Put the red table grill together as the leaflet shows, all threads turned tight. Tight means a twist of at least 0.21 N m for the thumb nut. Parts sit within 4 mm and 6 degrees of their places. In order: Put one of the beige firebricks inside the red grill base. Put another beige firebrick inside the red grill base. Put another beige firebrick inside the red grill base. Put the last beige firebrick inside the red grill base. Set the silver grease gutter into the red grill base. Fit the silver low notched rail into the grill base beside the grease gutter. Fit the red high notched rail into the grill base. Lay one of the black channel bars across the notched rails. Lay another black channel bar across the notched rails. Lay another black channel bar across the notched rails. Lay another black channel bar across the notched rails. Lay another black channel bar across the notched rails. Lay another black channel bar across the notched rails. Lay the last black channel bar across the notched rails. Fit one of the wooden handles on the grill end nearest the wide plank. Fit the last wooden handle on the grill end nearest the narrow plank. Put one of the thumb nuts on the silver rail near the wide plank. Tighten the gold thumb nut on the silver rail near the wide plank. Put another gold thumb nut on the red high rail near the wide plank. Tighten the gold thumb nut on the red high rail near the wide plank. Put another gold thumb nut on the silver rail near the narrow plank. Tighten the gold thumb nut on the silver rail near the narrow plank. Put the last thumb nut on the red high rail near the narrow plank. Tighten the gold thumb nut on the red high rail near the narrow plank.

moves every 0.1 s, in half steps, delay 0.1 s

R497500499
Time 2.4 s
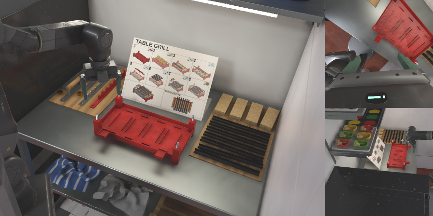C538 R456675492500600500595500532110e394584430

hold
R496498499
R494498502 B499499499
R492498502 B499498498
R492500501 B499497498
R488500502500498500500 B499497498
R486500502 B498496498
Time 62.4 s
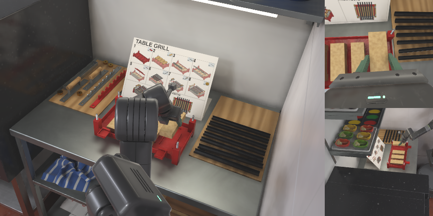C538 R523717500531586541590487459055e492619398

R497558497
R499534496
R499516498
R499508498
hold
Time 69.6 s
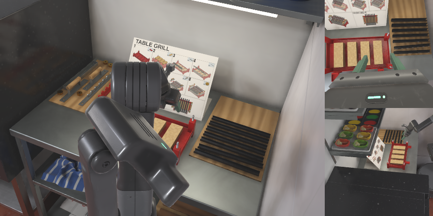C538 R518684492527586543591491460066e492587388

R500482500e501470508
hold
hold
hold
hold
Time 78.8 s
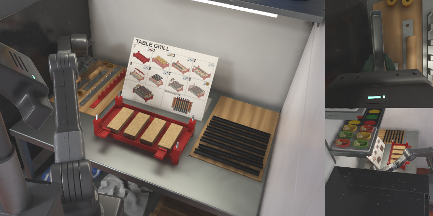C538 R409725620488590541590528466031e421652504

R518390465500474494500
R526400451499474492500
R535414434499474492500
R540430422498474492500
R547448411498472494500
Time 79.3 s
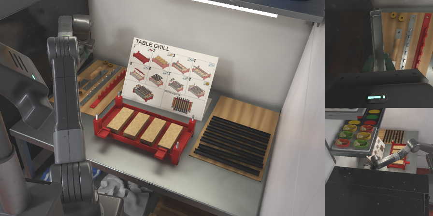C538 R417699603484592537598520491031e427628492

R551462405498472494500
R554476400498474494500
R551486399499474492500
R553494398499474492500
R553494398498472494500
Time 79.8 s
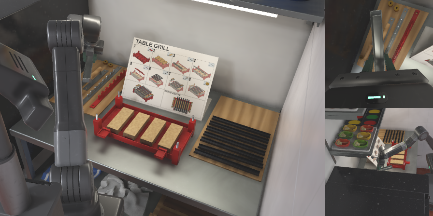C538 R430695579482593533598514514031e436607473

R553494398499472496500
R553496398501474496500
R553496398500474494500
R553496398500472494500
R554496400501472496500
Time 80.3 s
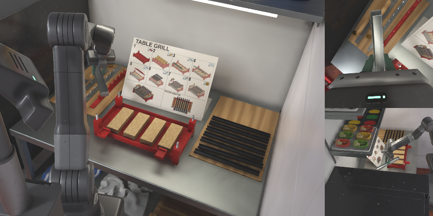C538 R444694552478593528592510539031e443595455

R554496400501474496500
R553496398499474496500
R553496398499472496500
R552496401501472496500
R551496399501472496500
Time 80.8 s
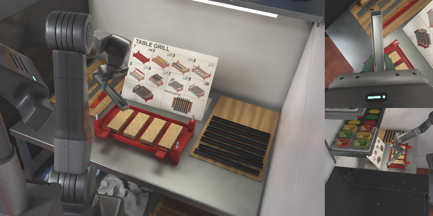C538 R458693526474594523579506561031e449588437

R553498398501472497500
R554502400501474497500
R552510401501474497500
R550520402503472497500
R550534408503472497500
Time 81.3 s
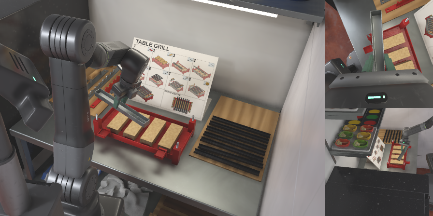C538 R472696499471594519561503579031e451585423

R546550415501472497500
R534568436501474497500
R522576459501478497500
R510562480501484497500
R504540492
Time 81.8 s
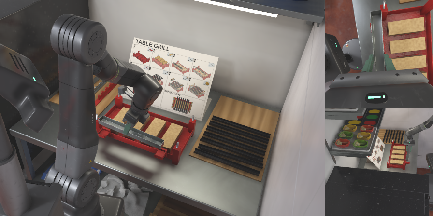C538 R480713484469594514542500591031e457586430

R499522498500498500500
R500510500
R500504500
hold
R497500499
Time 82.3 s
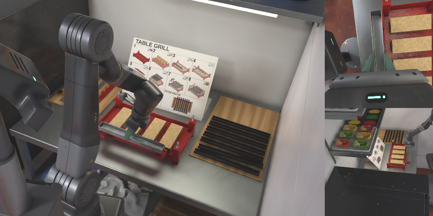C538 R480716484469594514541500591031e459587433

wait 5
R498500501
hold
hold
hold
R499510498
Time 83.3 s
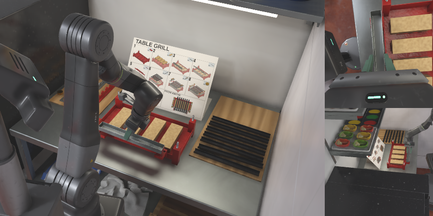C538 R480716484469594514541500591031e459588433

R501522497499498498500
R502526499
R500522500
R499512498
R499508498
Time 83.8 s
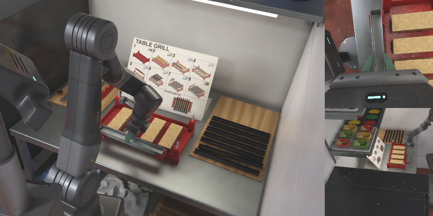C538 R480721484469594514541500591031e461589437

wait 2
R497502499500500500500
R497496499
R499494496
R501494496500498500500
R501500497
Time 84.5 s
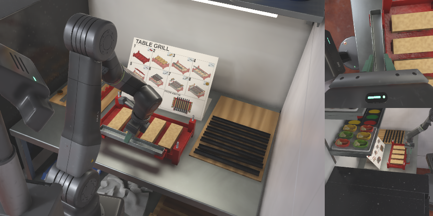C538 R480720484469594514541500591031e461589436

R500504500499498498500
R500508500499500496500
R497508499
R497504499499500498500
R497502499
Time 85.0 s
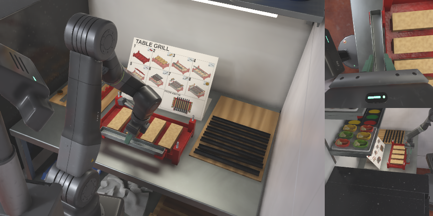C538 R480722484471595513540500592031e461589438

hold
hold
R497504499500500500511
hold
hold
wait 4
